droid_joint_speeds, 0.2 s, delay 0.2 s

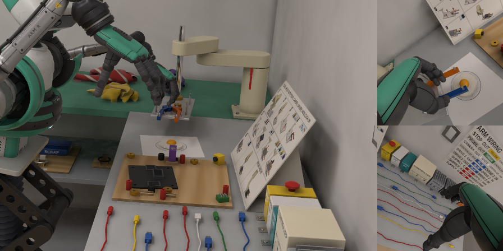R joints -28 93 86 96 92 -103 9, 395 -472 389, 0 0 -100, 100 0 0, 96, tips 15 -12 123, 21 106 124, 4 106 125, -13 107 122, -28 104 102. L joints 136 115 -114 135 -104 71 -152, 389 368 140, 3 -12 -99, -100 -5 -2, 27, tips 15 -26 124, 24 -68 126, 6 -68 125, -10 -40 65, -21 -40 58. Torso joints 230. Base. Camera 566 -1638 713, -4 95 -31, 99 7 8

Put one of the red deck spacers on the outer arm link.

[0.00, 0.00, 0.00, 0.01, 0.00, 0.00, 0.00, 0.00, 0.000, 0.000, 0.000, 0.000, 0.000, 0.000, 0.000, 0.000, 0.000, 0.000, 0.000, 0.000, 0.000, 0.000, 0.000, -0.16, -0.79, -0.09, 0.10, -0.30, -0.14, 0.97, 0.71, 0.000, 0.000, 0.000, 0.000, 0.000, 0.000, 0.000, 0.000, 0.000, 0.000, 0.000, 0.000, 0.000, 0.000, 0.000, 0.000, 0.000, 0.000, 0.00]
